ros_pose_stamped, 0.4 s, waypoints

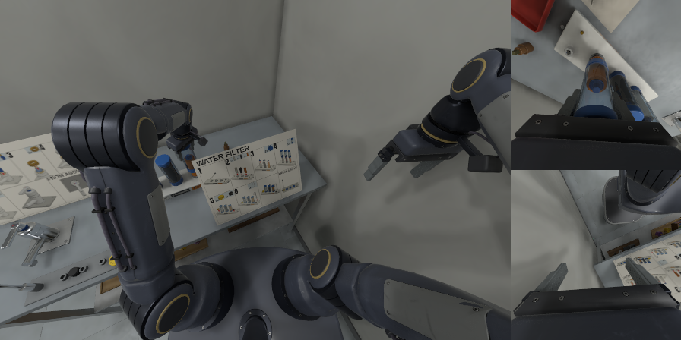R 260 -358 382, 0 0 -100, 0 100 0, 110. L 548 250 190, 15 23 -96, -83 56 1, 57. Base. Camera 46 -6 720, 59 -4 -80, -7 -100 0
right_pose: {position: {x: 0.2600, y: -0.3585, z: 0.3819}, orientation: {x: -0.001, y: -1.000, z: -0.001, w: 0.000}}
right_gripper: {position: 0.1100}
left_pose: {position: {x: 0.5476, y: 0.2497, z: 0.1899}, orientation: {x: -0.466, y: 0.874, z: 0.069, w: 0.122}}
left_gripper: {position: 0.0568}
base: {forward: 0.0000, left: 0.0000, turn_left: 0.000}

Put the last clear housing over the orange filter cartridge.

right_pose: {position: {x: 0.2600, y: -0.3584, z: 0.3819}, orientation: {x: -0.001, y: -1.000, z: 0.000, w: 0.000}}
left_pose: {position: {x: 0.5472, y: 0.2497, z: 0.1510}, orientation: {x: -0.466, y: 0.874, z: 0.068, w: 0.122}}
left_gripper: {position: 0.0509}
